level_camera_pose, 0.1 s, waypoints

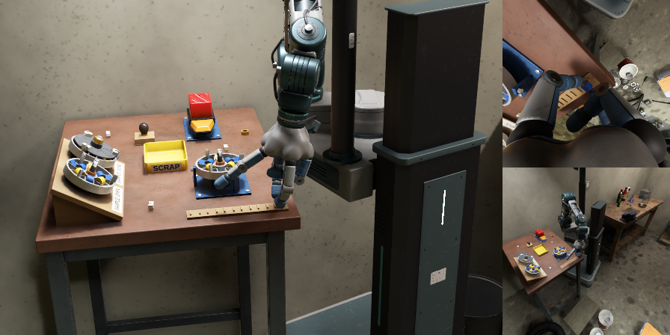R 36 685 1429, -17 98 -2, 15 0 -99, 24, tips 0 -22 158, -23 0 99, 0 22 158, -126 0 136. Base. Camera 714, -1 40 92, 100 3 0
R509671607483598498515500401024t500500500i500500500m500500500r500500500 B500500500

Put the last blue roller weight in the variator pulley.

R509671607483598497515500401024t500500499i500500501m500499500r501500500
